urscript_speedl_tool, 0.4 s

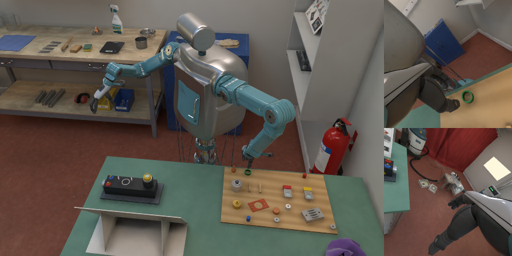R -503 1034 1439, 0 100 0, -83 0 -56, 96, tips 15 -12 123, 21 106 124, 4 106 125. L 268 1190 1158, -1 100 0, 15 0 -99, 42, tips 16 -18 124, 24 -75 126, 7 -75 125. Base. Camera 1283, -1 64 77, 100 1 0

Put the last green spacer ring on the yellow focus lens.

speedl(in_tool([0.000, 0.000, 0.000, 0.00, 0.00, 0.00]), a=5) # right
rq_move(0) # right
set_thumb([0.000, 0.000, 0.000]) # right
set_index([0.000, 0.000, 0.000]) # right
set_middle([0.000, 0.000, 0.000]) # right
speedl(in_tool([0.021, -0.001, 0.024, 0.01, 0.01, -0.02]), a=5) # left
rq_move(144) # left
set_thumb([0.000, 0.000, 0.000]) # left
set_index([0.000, 0.000, 0.000]) # left
set_middle([0.000, 0.000, 0.000]) # left
set_base([0.000, 0.000, 0.000])
